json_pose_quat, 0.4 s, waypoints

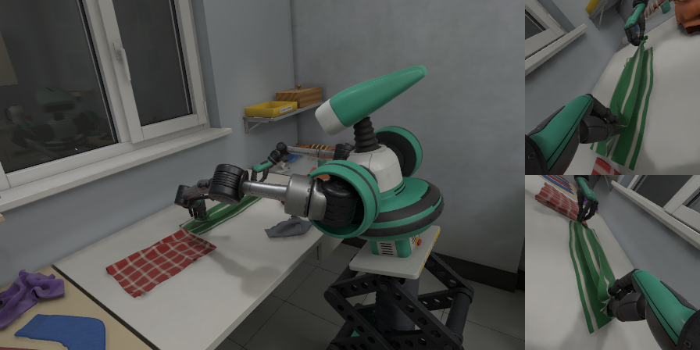R 724 -246 835, 14 18 -97, 61 76 23, 0, tips 14 51 120, 24 58 126, 4 51 124, -13 49 121, -28 51 109. L 726 130 835, 15 -18 -97, -58 78 -23, 0, tips 15 -47 124, 24 -53 127, 2 -47 125, -13 -47 122, -28 -49 110. Base. Camera -257 883 1442, 60 -72 -35, -78 -61 -9
{"right": {"position": [0.724, -0.246, 0.835], "rotation": [0.038, 0.328, 0.937, 0.111], "gripper": 0.000, "thumb": [0.014, 0.051, 0.120], "index": [0.024, 0.058, 0.126], "middle": [0.004, 0.051, 0.124], "ring": [-0.013, 0.049, 0.121], "little": [-0.028, 0.051, 0.109]}, "left": {"position": [0.726, 0.130, 0.835], "rotation": [0.042, -0.310, 0.944, -0.109], "gripper": 0.000, "thumb": [0.015, -0.047, 0.124], "index": [0.024, -0.053, 0.127], "middle": [0.002, -0.047, 0.125], "ring": [-0.013, -0.047, 0.122], "little": [-0.028, -0.049, 0.110]}, "base": [0.000, 0.000, 0.000]}

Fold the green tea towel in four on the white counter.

{"right": {"position": [0.713, -0.246, 0.828], "rotation": [0.034, 0.315, 0.943, 0.104], "thumb": [0.018, 0.068, 0.111], "index": [0.020, 0.039, 0.118], "middle": [0.004, 0.046, 0.122]}, "left": {"position": [0.715, 0.130, 0.828], "rotation": [0.038, -0.296, 0.949, -0.103], "thumb": [0.019, -0.076, 0.110], "index": [0.019, -0.032, 0.117], "middle": [0.005, -0.039, 0.121]}}
